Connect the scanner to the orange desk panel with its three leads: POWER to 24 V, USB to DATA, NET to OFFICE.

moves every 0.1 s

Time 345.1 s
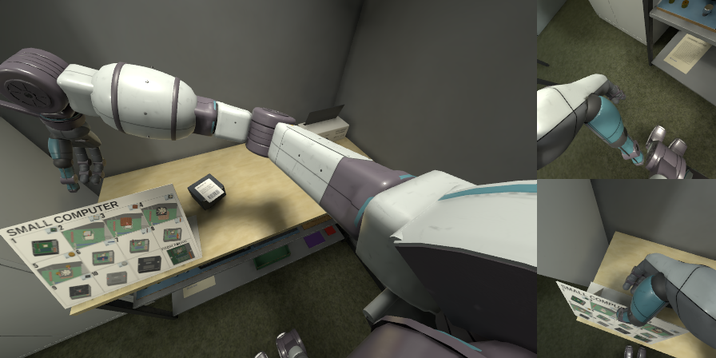C550 R375592326485581444467550580044t522526653i530590655m506591654e499572352 L440711212547588508588452507119t521514652i530370654m506370654e478619105 E469549

hold
hold
hold
R500512497t500501500i500498500m500499500
R502524494500501500500t500502500
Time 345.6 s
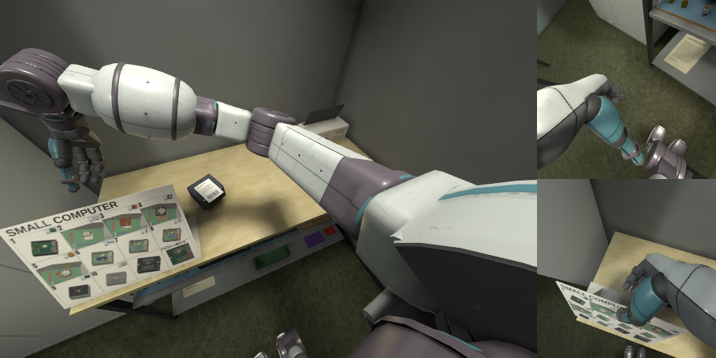C550 R375592326485581444467550580044t522526653i530590655m506591654e499572352 L440711212547588508588453507119t521514652i530370654m506370654e478619105 E469549

R503532491t501512498i500492498m500497499
R501530490t500501500i500499500m500498500
R499529488t500506499i500496499m500498500
R498529486500501499500t499495501i500503501m500500501
R498522487
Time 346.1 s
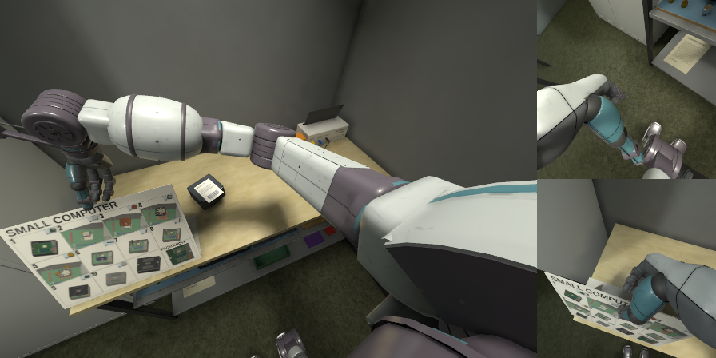C550 R375608320485581444469550581034t522532652i530585654m506588654e501582350 L440711212547588508588453507119t521514652i530370654m506370654e477619105 E469549

R498516489e499505497
R499508495
hold
hold
R500501500t500503500i500497500m500496500
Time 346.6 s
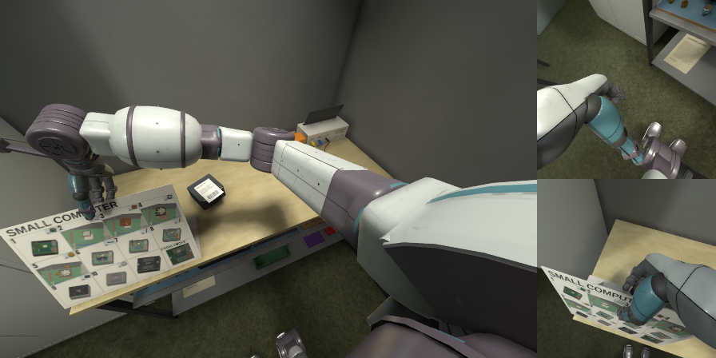C550 R375612317485581444469550581040t521528653i530587654m506588655e500583349 L440711212547588508588453507119t521514652i530370654m506370654e477619105 E469549

Rt500505500i500496500m500495500
Ri500496500m500495500
Rt500504500i500496500m500495500
Rt500503500i500496500m500495500
Rt500503500i500496500m500495500
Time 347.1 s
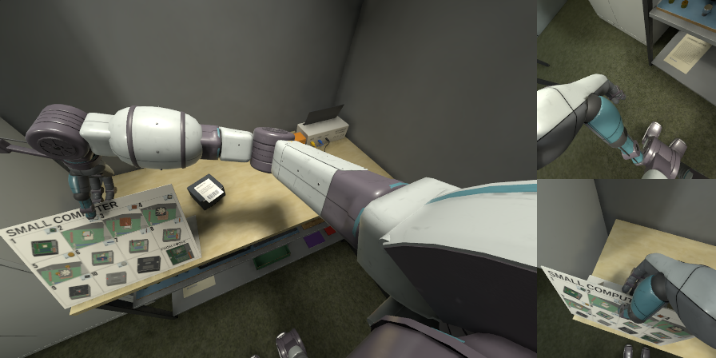C550 R375612317485581444469550581027t522534653i530582654m506581655e500583349 L440711212547588508588453507119t521514652i530370654m506370654e477619105 E469549

Rt500503500i500496500m500495500
Rt500503500i500496500m500495500
Rt500503500i500496500m500495500
Rt500504500i500495500m500495500
Rt500504500i500495500m500495500
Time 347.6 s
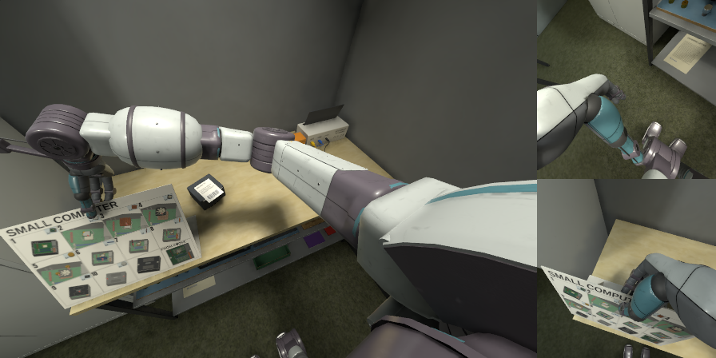C550 R375612317485581444469550581016t522538653i530576655m506574655e500583349 L440711212547588508588453507119t521514652i530370654m506370654e477619105 E469549

Rt500504500i500495500m500495500
Rt500504500i500495500m500495500
Rt500504500i500495500m500495500
Rt499504500i500495500m500495500
Rt499504500i500495500m500499500
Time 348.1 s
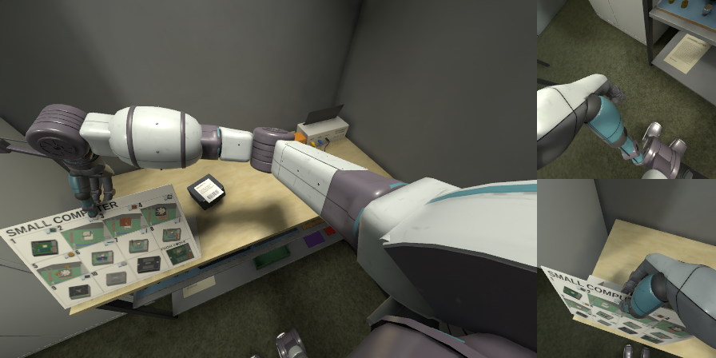C550 R375612317485581444469550581003t522544653i530568655m506567655e500583349 L440711212547588508588453507119t521514652i530370654m506370654e477619105 E469549

Rt500504500
Rt501507498i500495498m500496498
Rt503523491i499485493m500489495
Rt505537482i499475487m501484492
Rt506541478i499472485m501483491
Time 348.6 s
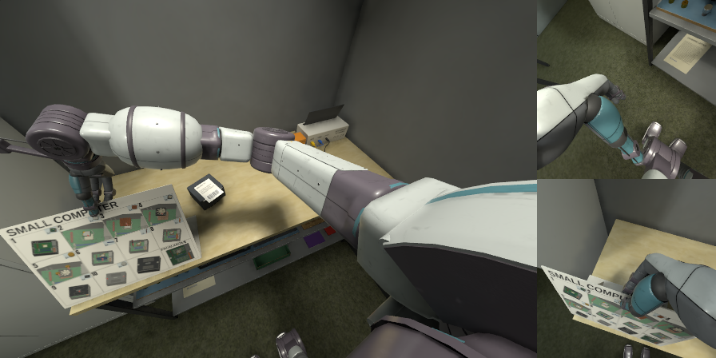C550 R375612317485581444469550581000t522548652i529565654m506565655e500583349 L440711212547588508588453507119t521514652i530370654m506370654e477619105 E469549

R500499500t506541478m502483491
Ri499472485
Rt505540479
hold
R500499500500500500500
hold
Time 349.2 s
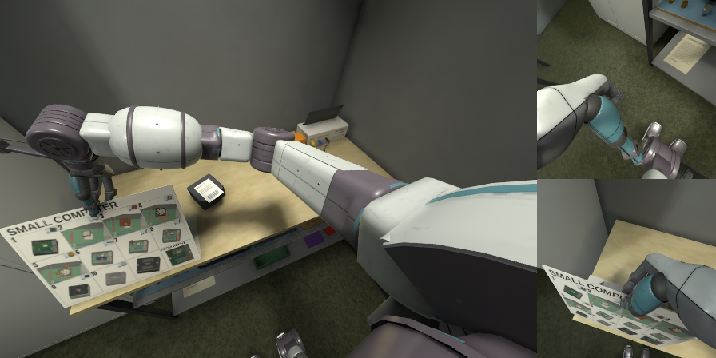C550 R375612317485581444469550581000t521548652i530564654m503565655e500583349 L440711212547588508588453507119t521514652i530370654m506370654e477619105 E469549

hold
hold
hold
R501499500
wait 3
R500496500
R500491500
R500483500
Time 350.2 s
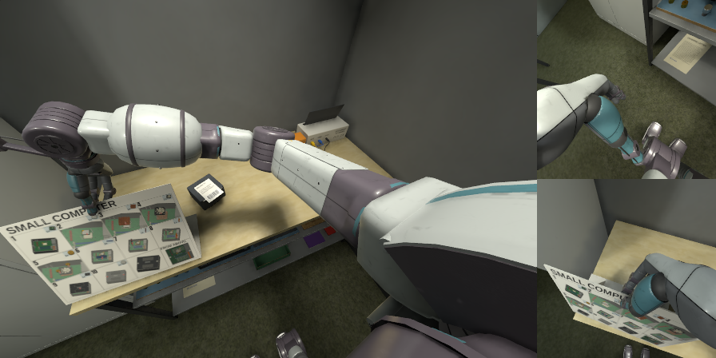C550 R375610317485582444469550581000t521548652i530565654m503564654e500583349 L440711212547588508588453507119t521514652i530370654m506370654e478619105 E469549

R501477500
R503468501
R508464503e501480508
R514464506e510469515
R521469508e518469518
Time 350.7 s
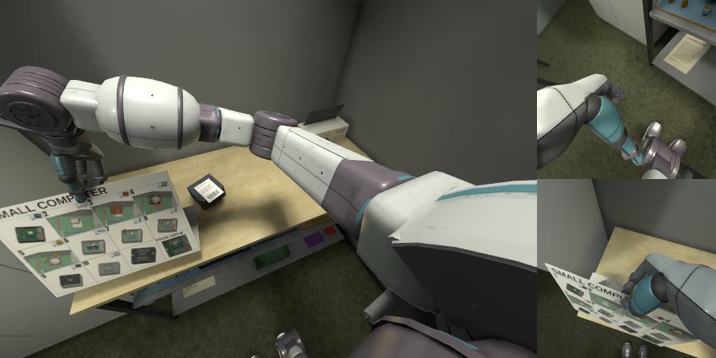C550 R378596318485582444469549581000t521548652i530565654m503564654e501574353 L440711212547588508588453507119t521514652i530370654m506370654e478619105 E469549

R528475510t505541479m504483490e523479516
R531482511e526492513
R527487510e523497510
R520490508e517497506
R510494503
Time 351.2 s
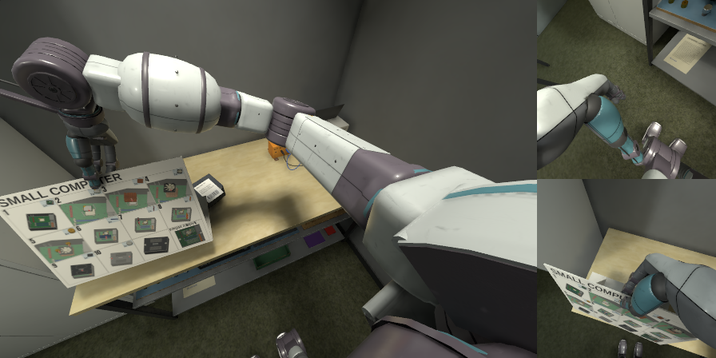C550 R391587323484582444469549581000t522548652i530565654m505565655e512568359 L440711212547588508588453507119t521514652i530370654m506370654e477619105 E469549

hold
R500500499
R500500500
hold
R507499503
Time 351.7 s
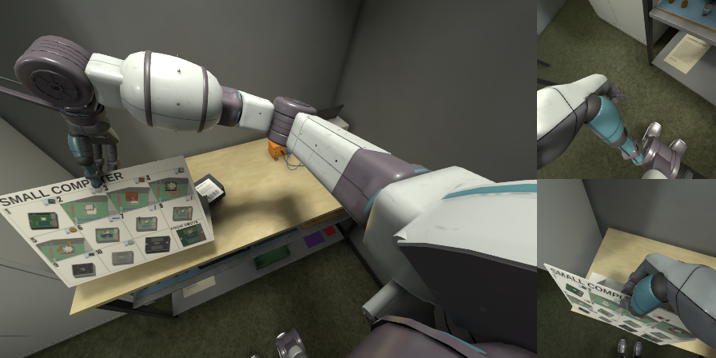C550 R391587323485582444469550581000t522548652i530565654m505565655e513568359 L440711212547588508588453507119t521514652i530370654m506370654e478619105 E469549

R517499507
R531499513499500500500
R544500519
R552500522498499500500e552504510
R554499523e555502509
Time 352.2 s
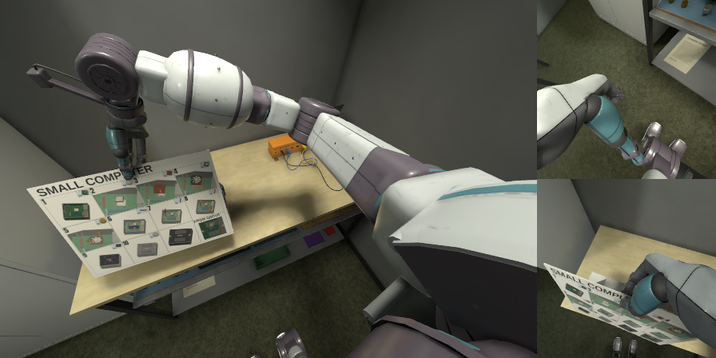C550 R410587331484581444468550581000t522548652i530565654m505565655e529570362 L440711212547588508588453507119t521514652i530370654m506370654e477619105 E469549

R553499523499499499500e555501506
R553499522499499499500e554501503
R552499522498498499500e555500501
R553500522
R553500523
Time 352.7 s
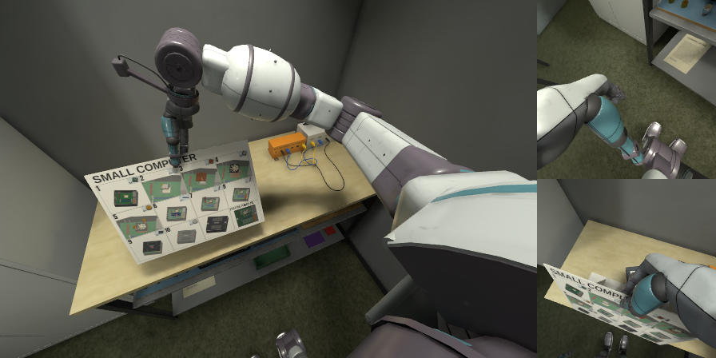C550 R437587342486581443467551580000t522548652i530564654m505565655e557571364 L440711212547588508588453507119t521514652i530370654m506370654e478619105 E469549

R553499523499499499500
R553499522498499499500
R553499522
R553500522e555492487
R553499522499499499500e554489485
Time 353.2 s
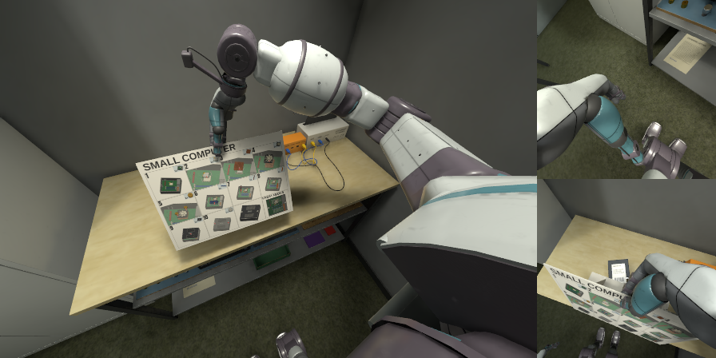C550 R463587353487580442467552579000t522548652i530564654m505565655e585569359 L440711212547588508588453507119t521514652i530370654m506370654e478619105 E469549

R553500522
R553499523498499500500
R553500522498499499500
R553499522
R552499522499499499500t503540479
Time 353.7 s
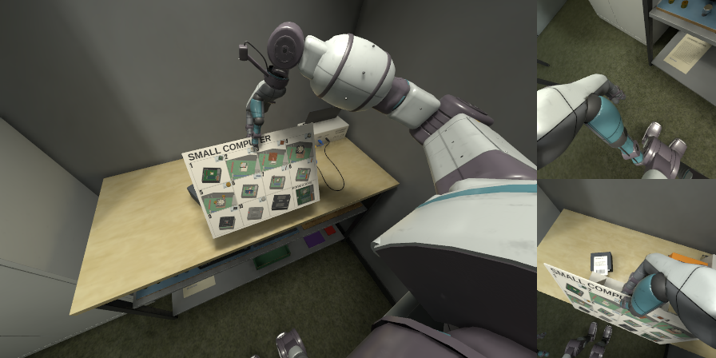C550 R490587364488579440466553578000t522548652i530564654m505565655e610564349 L440711212547588508588453507119t521514652i530370654m506370654e477619105 E469549

R553500523499499500500
R553502523
R552503525499499500500e536481475
R551506526
R549508527
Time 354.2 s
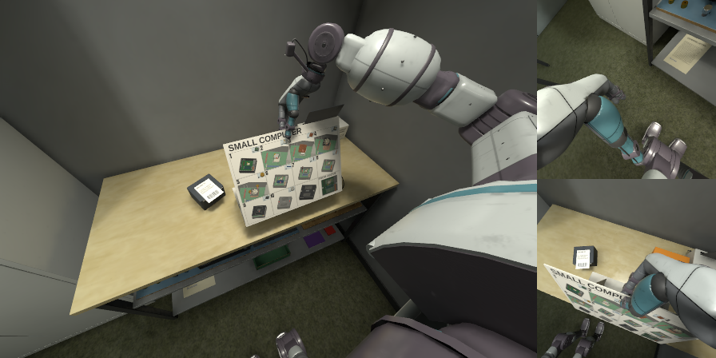C550 R516589376488579439465554577000t522548652i530564654m505565655e629555336 L440711212547588508588453507119t521514652i530370654m506370654e477619105 E469549

R549511527
R549510528
R549510528
R548512528
R545517528
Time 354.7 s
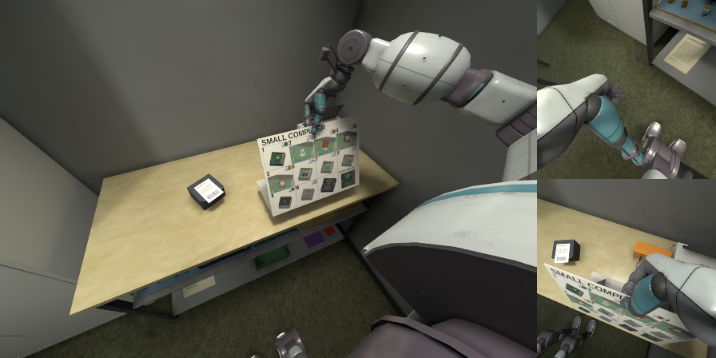C550 R540595390488579439465554576000t522548652i530564654m505565655e639550327 L440711212547588508588453507119t521514652i530370654m506370654e477619105 E469549

R541524527
R531530522
R518530516
R506525509500500499500
R500518505
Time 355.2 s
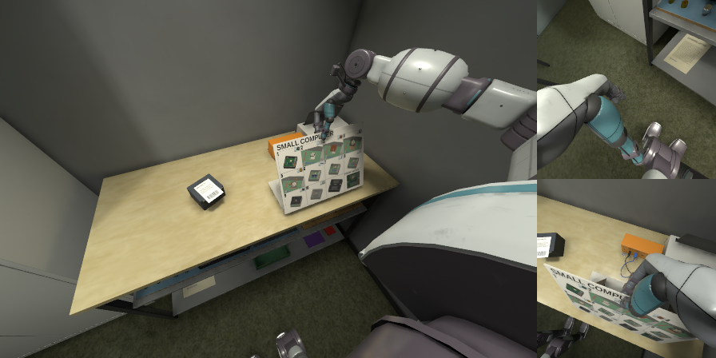C550 R551608399489579439465554576000t522548652i530564654m505565655e640550325 L440711212547588508588453507119t521514652i530370654m506370654e477619105 E469549

R498513503
R498508502
R499506501
R500504500
R500504499
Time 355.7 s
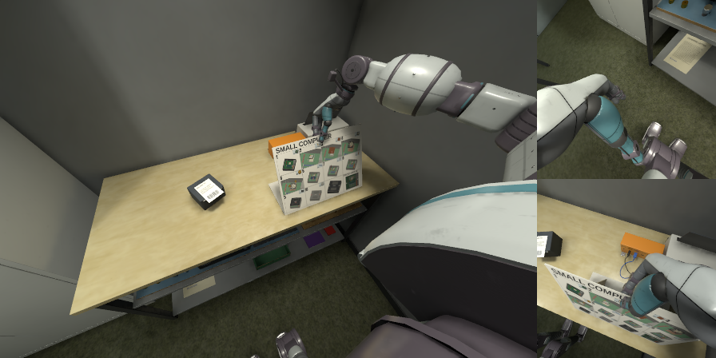C550 R550611400489579440465554577000t522548652i530564654m506564654e640552326 L440711212547588508588453507119t521514652i530370654m506370654e477619105 E469549

R501504499
hold
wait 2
R501503499500500500500t501522492i499485494m501491496
R501500500t499500500i500499500m500499500
R503493505t500499500i500501500m500501500
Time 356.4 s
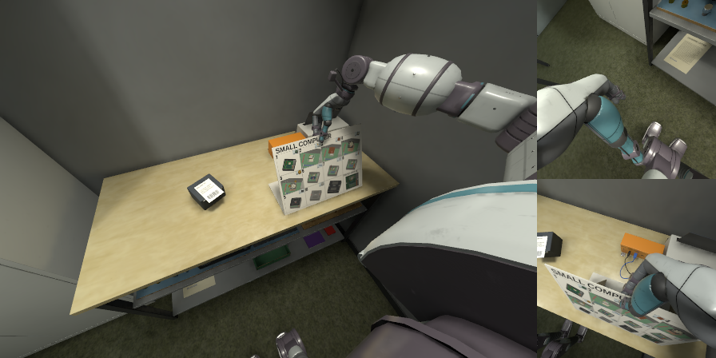C550 R550611400489579440465554577000t522546653i530565655m506565655e640552326 L440711212547588508588453507119t521514652i530370654m506370654e478619105 E469549

R504485512
R504477517t500501499i500501499m500501499
R503476516500501499500i500499499m500500499e492500509
R507476510500506496500t500498499i500502499m500503499
R513475504500512493500t500493501i500508501m500510500
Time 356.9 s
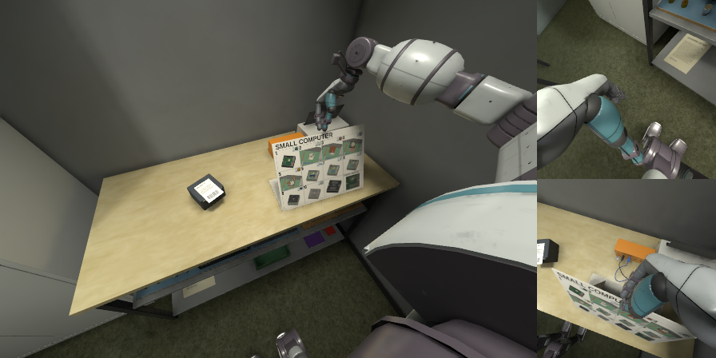C550 R553600406488579440471555579002t522545652i530567653m505567654e637552328 L440711212547588508588453507119t521514652i530370654m506370654e478619104 E469549

R517474499501516491500t500490501i500512501m500514500
R517475498501517490500t500489501i500513501m500514501
R516474499501517490500t500488500i500513500m500511500
R516474500500517490500t500488500i500512500m500510500
R515475499500516490500t500488500i500512500m500511500
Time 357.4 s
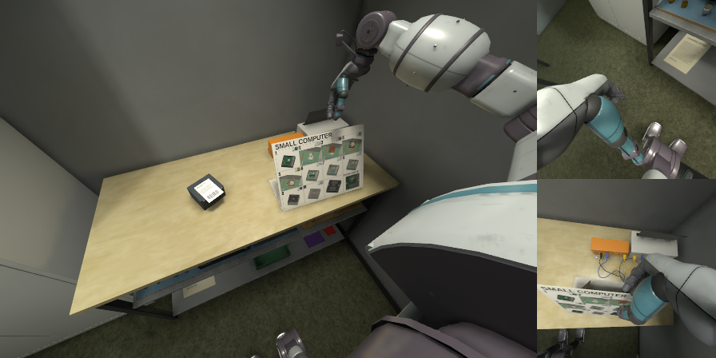C550 R562587406484582446504556583038t522528653i530587654m505587654e640547326 L440711212547588508588453507119t521514652i530370654m506370654e478619105 E469549

R515476499500516491500t500488500i500511500m500511500
R513480499500513492500t500488500i500511500m500511500
R510485500500510494500t500488500i500511500m500511500
R504492500t500488500i500512500m500511500
Rt500488500i500512500m500511500
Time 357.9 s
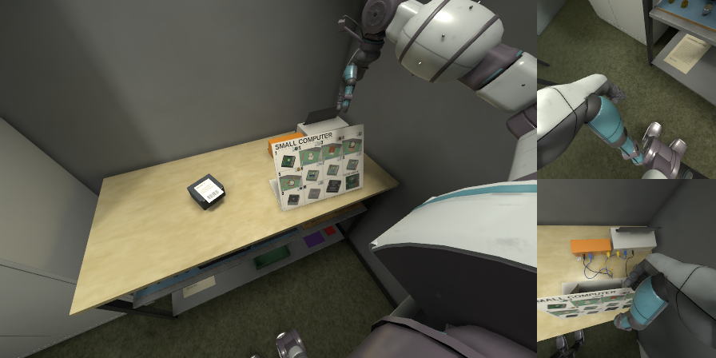C550 R566580406483584449524554581074t521510653i530604655m505604654e640545326 L440711212547588508588453507119t521514652i530370654m506370654e477619105 E469549

R500500500500500499500i500509500m500509500
Rt500496500
hold
hold
hold
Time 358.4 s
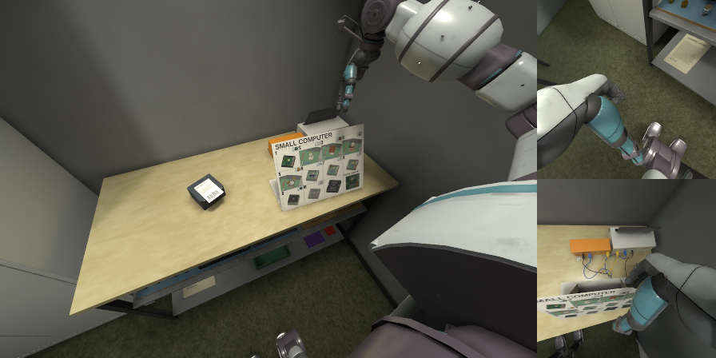C550 R566580406484585449525553581087t521504653i530611655m505611654e640546326 L440711212547588508588453507119t521514652i530370654m506370654e477619105 E469549

hold
hold
hold
hold
hold
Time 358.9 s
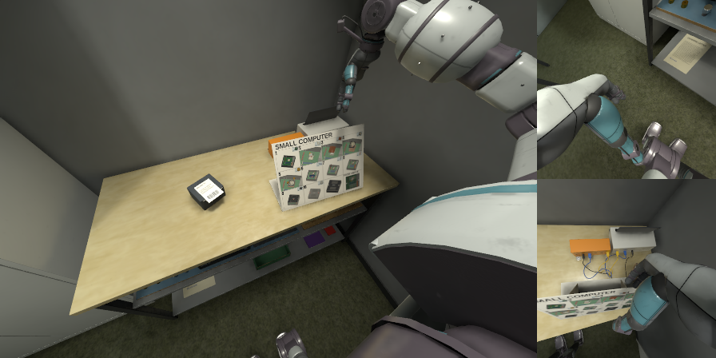C550 R566580406484584449525553581087t521504653i530611655m505611654e640546326 L440711212547588508588453507119t521514652i530370654m506370654e477619105 E469549

done
